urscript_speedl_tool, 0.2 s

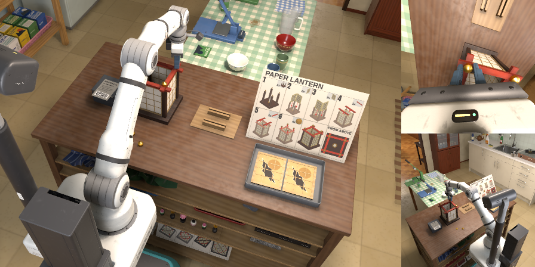R -31 1059 1271, 0 100 0, 2 0 -100, 24. Base. Camera 1282, 5 76 64, 100 -6 0

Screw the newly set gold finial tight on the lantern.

speedl(in_tool([0.000, -0.002, 0.002, 0.00, 0.00, 1.87]), a=5)
rq_move(255)
set_base([0.000, 0.000, 0.00])
